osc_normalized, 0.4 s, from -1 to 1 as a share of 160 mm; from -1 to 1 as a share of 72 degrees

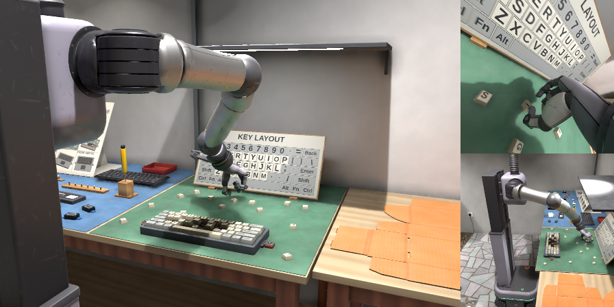R 584 -129 23, 0 0 -100, 87 -49 0, 13, tips 15 21 90, 14 57 92, 6 36 62, -8 34 56. Base. Camera -497 -587 421, 89 39 -22, 40 -92 -1

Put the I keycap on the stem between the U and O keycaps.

[0.002, -0.002, -0.078, 0.000, 0.000, 0.000, 0.68, 0.000, 0.000, 0.000, 0.000, 0.000, 0.000, 0.000, 0.000, 0.000, 0.000, 0.000, 0.000, 0.000, 0.000, 0.000]
